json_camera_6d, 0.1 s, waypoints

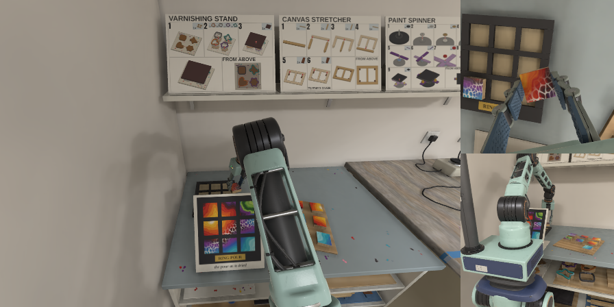R 25 160 900, -17 71 68, 90 -17 40, 51. Base. Camera 1585, 0 -85 -52
{"arm": {"position": [0.025, 0.160, 0.900], "rotation": [-0.405, -0.683, 0.607, 0.898, -0.174, 0.404], "gripper": 0.051}, "base": [0.000, 0.000, 0.000]}

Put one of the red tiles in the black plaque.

{"arm": {"position": [-0.044, 0.161, 0.914], "rotation": [-0.170, -0.736, 0.655, 0.978, -0.046, 0.202], "gripper": 0.041}, "base": [0.001, 0.001, 0.000]}
